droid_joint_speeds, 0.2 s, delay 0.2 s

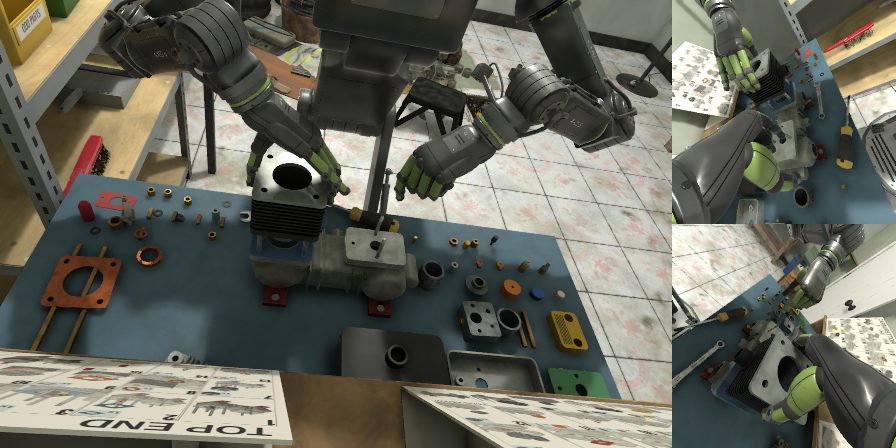R joints 37 41 -29 113 80 -86 -47, 428 -149 214, 19 2 -98, -2 100 2, 96, tips 17 -6 124, 21 109 121, 4 106 126, -12 106 121, -38 123 86. L joints 39 40 -46 124 67 -77 -8, 371 72 182, -1 0 -100, -31 95 0, 39, tips 15 -10 124, 15 -84 125, 7 -43 74, -10 -40 66, -21 -39 60. Torso joints 458. Base. Camera 892 -154 662, -66 13 -74, -1 98 18

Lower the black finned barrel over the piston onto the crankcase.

[-0.10, 0.05, 0.02, -0.02, 0.00, 0.06, -0.10, 0.13, 0.000, 0.000, 0.000, 0.000, 0.000, 0.000, 0.000, 0.000, 0.000, 0.000, 0.000, 0.000, 0.000, 0.000, 0.000, 0.01, -0.01, -0.01, 0.00, -0.01, -0.01, 0.01, 0.59, 0.000, 0.000, 0.000, 0.000, 0.000, 0.000, 0.000, 0.000, 0.000, 0.000, 0.000, 0.000, 0.000, 0.000, 0.000, 0.000, 0.000, 0.000, 0.00]
